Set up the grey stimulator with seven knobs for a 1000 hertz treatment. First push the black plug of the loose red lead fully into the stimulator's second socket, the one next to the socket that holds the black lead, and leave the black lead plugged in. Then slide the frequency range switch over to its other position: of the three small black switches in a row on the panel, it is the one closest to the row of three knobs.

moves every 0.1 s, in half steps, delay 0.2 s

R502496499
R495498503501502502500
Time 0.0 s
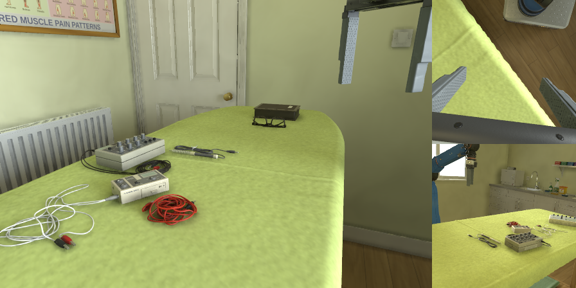C517 R569513379500600501537501407128

R484502510501504502500
R465506524501508504500
R440512540500514506500
R420518556501520510500
R403522564501522512500
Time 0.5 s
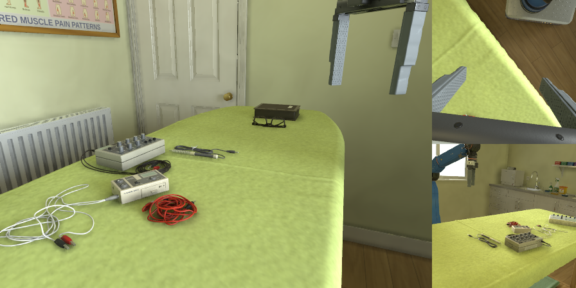C517 R562515384497600501532502405128

R398522570501524512500
R395524573501526512500
R395524573502526514500
R394524571504524514500
R394522571504524514500
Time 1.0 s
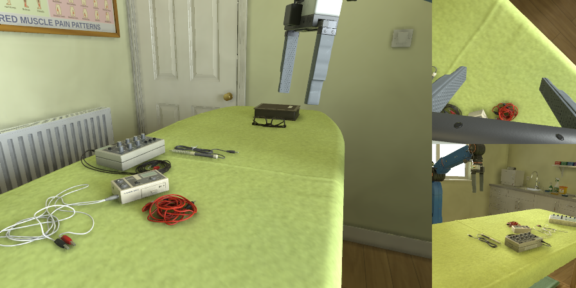C517 R532522404487599503508504400128

R395524573502526514500
R395522573502526514500
R395522573502524514500
R394522571504524514500
R395522573504526514500
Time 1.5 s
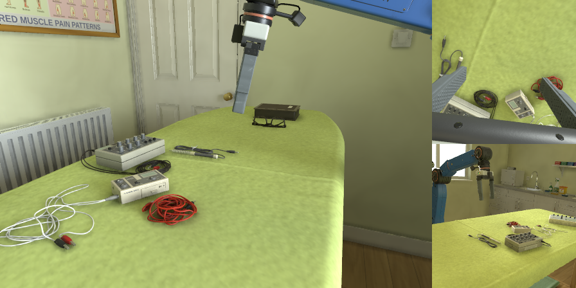C517 R507529421478597507488505401128

R395522573502526514500
R395522573502524514500
R394522571502524514500
R395522573502524514500
R402520569502524514500
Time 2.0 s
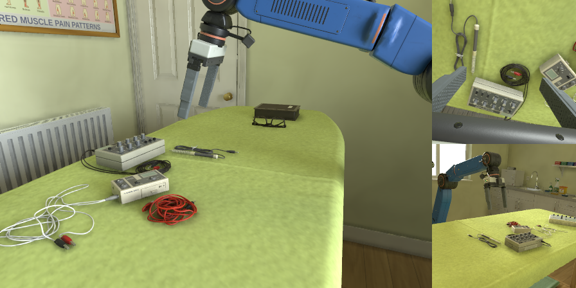C517 R479536441471595514465503406128

R414518559503522512500
R435510544503516510500
R458506529502510506500
R479498516501506504500
hold
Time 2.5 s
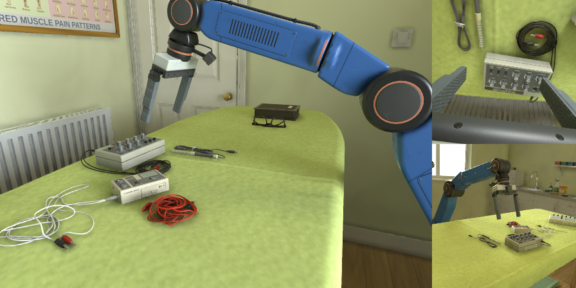C517 R458541455466592520450500414128

R502494499
hold
hold
hold
R504494499
R504492499
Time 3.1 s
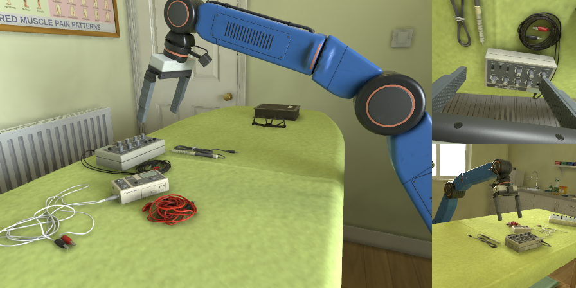C517 R458541456465592521449500414128

R505490497
hold
hold
hold
R494496508501500504472
R481498522504500507460
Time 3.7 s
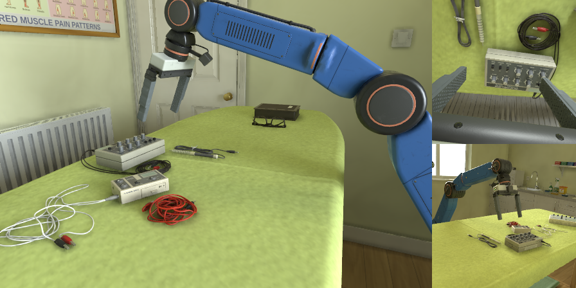C517 R458540455465592521449500414128

R461504541507498511460
R444506556508498514460
R429510570511498520460
R424514573512500522460
R423522568512500522460
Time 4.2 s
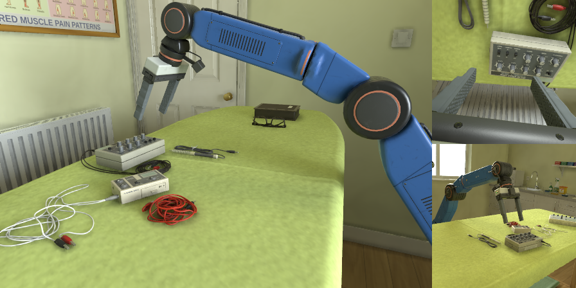C517 R446543467456586525450500413088

R429532560511500518460
R443540544508500514460
R458546529506500509460
R475546517503500505460
R487548507503500503460
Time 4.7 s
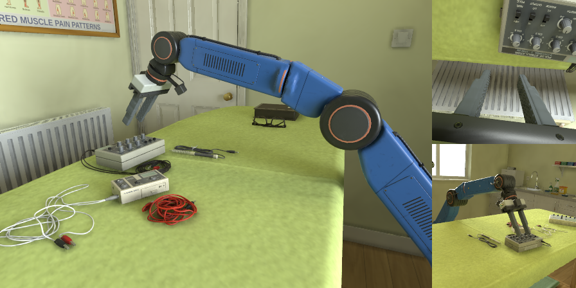C517 R430553481445578531450500413048

R502538501501500502460
R513526495501502502472
R526512495500508500500
R536502495500514500500
R543498497500522500500
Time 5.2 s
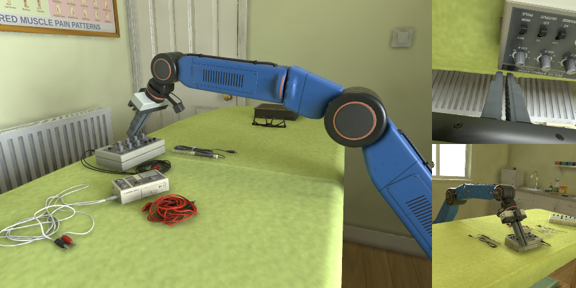C517 R430563482445577533449500414006

R549498498500528500500
R553498497499532498500
R555498496499532498500
R554496492499532498500
R553496490499532498500
